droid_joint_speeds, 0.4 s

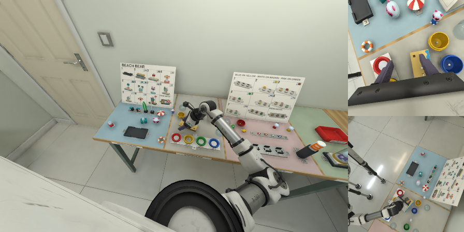R joints 56 65 -84 112 -93 76 -34, 704 126 848, 3 54 -84, 100 -7 0, 69. Torso joints 632. Base. Head 19 47. Camera 245 26 1424, 65 22 -73, 32 -95 0

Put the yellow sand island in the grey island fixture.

[0.08, 0.10, 0.15, -0.10, 0.20, 0.11, -0.12, 0.40, 0.000, 0.000, 0.000, 0.000, 0.00, 0.00]
